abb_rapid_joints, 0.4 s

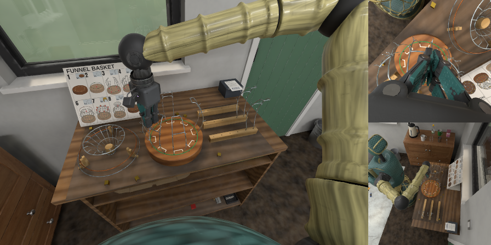R joints 122 27 75 120 -64 -77 -43, 546 40 1079, 0 0 -100, 78 62 0, 1. Torso joints 607. Base. Head -9 44. Camera 131 -13 1459, 71 -11 -70, -16 -99 0
MoveAbsJ [122.2,27.2,74.9,119.8,-64.3,-77.1,-42.7], vmax, fine, tool0;
g_MoveTo 1.2;
Set_torso [607.3];
Set_base [0.0,0.0,0.0];
Set_head [-9.1,44.3];

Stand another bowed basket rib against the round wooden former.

MoveAbsJ [121.6,27.3,75.5,119.8,-64.7,-77.6,-42.4], vmax, fine, tool0;
g_MoveTo 16.2;
Set_base [-0.1,0.0,0.0];
